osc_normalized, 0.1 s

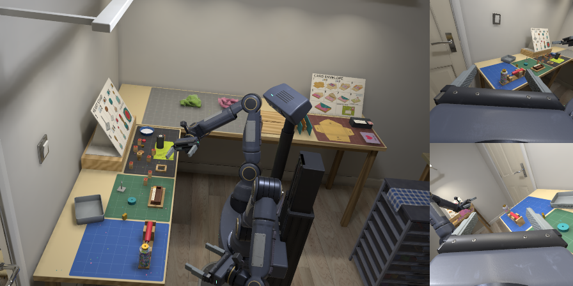R 415 -88 275, 25 97 -7, 87 -25 -42, 110. L 254 473 258, 88 -47 -7, -48 -88 -4, 110. Base. Camera 253 1388 1285, 0 -85 -53, -99 -8 12

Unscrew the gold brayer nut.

[0.004, 0.002, -0.001, 0.000, 0.000, 0.000, -1.00, 0.004, 0.002, -0.002, 0.000, 0.000, 0.000, -1.00, 0.040, 0.062, 0.086]
